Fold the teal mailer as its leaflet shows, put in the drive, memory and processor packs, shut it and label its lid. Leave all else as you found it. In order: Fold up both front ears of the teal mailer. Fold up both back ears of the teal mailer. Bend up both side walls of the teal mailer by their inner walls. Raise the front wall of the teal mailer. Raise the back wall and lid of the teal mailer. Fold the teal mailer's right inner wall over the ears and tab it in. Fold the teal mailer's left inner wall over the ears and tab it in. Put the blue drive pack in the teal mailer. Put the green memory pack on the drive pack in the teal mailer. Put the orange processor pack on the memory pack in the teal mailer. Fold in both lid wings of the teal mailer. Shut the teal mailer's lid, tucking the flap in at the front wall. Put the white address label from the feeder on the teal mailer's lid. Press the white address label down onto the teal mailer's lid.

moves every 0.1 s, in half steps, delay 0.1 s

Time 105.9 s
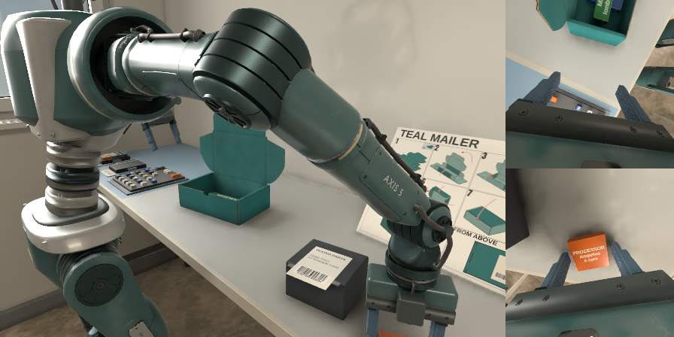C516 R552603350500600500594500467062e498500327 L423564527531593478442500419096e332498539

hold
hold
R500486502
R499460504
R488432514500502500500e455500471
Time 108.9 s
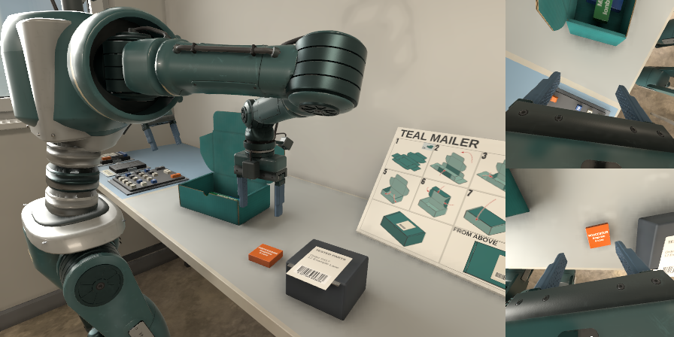C516 R502581420500600500582500443084e519503351 L423563527531593478442500419096e332498539

R509572478
R503548493
hold
R500502500
hold
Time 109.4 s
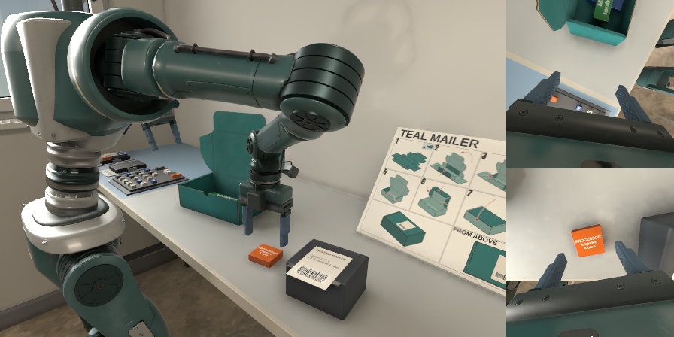C516 R503592417500600500582500443084e518506350 L423564527531593478442500419096e332498539

R500500502
R500508502
R500518502
R500532500
R502544500e509510517
R502544500
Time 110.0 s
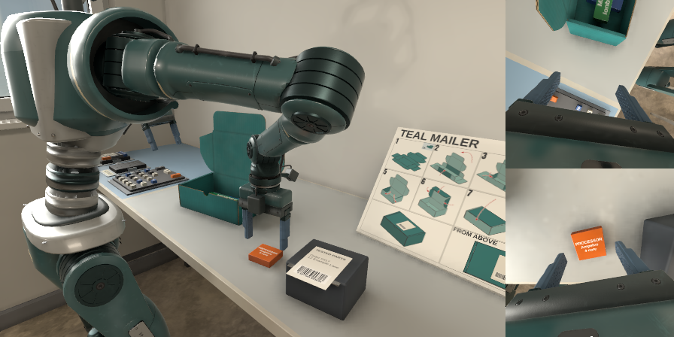C516 R504596418500600500582500442084e520508353 L423564527531593478442500419096e332498539

R500536500
R498522498
hold
hold
R500498502502500500470
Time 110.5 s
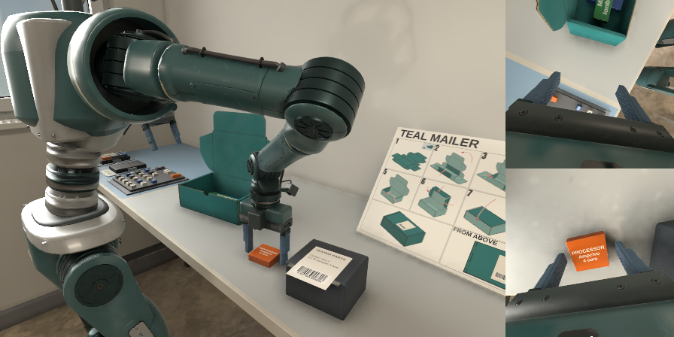C516 R504603418500600500582500442084e520509355 L423564527531593478442500419096e332498539

hold
R500500500500500500500
hold
hold
hold
